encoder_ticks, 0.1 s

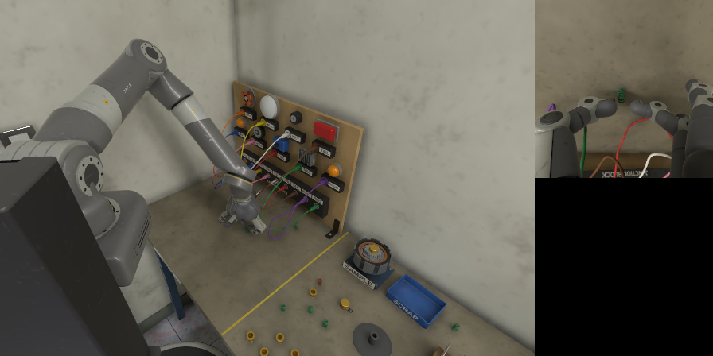R joints 5 73 -42 119 -50 -55 10, 411 -308 34, 24 -4 -97, 60 79 12, 17, tips 0 -22 157, 30 99 175, 0 19 160, -30 99 175. Torso joints 934. Base. Camera -367 -329 798, 82 -6 -58, -7 -100 0
2107,2878,1568,3400,1485,1423,2156,17,0,-22,157,30,99,175,0,19,160,-30,99,175,934,0,0,2048

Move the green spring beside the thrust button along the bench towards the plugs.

2102,2881,1563,3400,1485,1419,2162,17,0,-22,158,30,115,165,0,19,160,-30,121,161,935,0,0,2048
